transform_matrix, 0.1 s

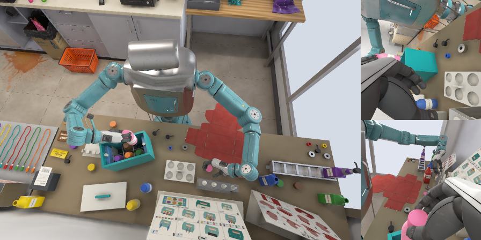R 367 -145 381, -50 19 -85, 29 96 5, 29, tips 15 26 124, 21 70 125, 3 70 125. L 498 321 262, 38 -36 -85, 60 80 -6, 43, tips 15 -18 125, 21 -76 126, 4 -75 125. Base. Camera 598 178 1205, -38 -5 -93, -11 99 -1
right matrix: -0.820 0.287 -0.496 0.367 0.220 0.957 0.190 -0.145 0.529 0.047 -0.848 0.381; gripper: 0.029; thumb: 0.015 0.026 0.124; index: 0.021 0.070 0.125; middle: 0.003 0.070 0.125
left matrix: -0.704 0.598 0.384 0.498 0.485 0.799 -0.356 0.321 -0.520 -0.065 -0.852 0.262; gripper: 0.043; thumb: 0.015 -0.018 0.125; index: 0.021 -0.076 0.126; middle: 0.004 -0.075 0.125
base: 0.000 0.000 0.000

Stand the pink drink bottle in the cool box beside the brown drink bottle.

right matrix: -0.817 0.287 -0.500 0.364 0.222 0.957 0.187 -0.144 0.532 0.041 -0.845 0.352; gripper: 0.015; thumb: 0.017 0.050 0.117; index: 0.020 0.054 0.121; middle: 0.004 0.062 0.122
left matrix: -0.704 0.598 0.383 0.498 0.485 0.799 -0.356 0.321 -0.519 -0.065 -0.852 0.262; gripper: 0.042
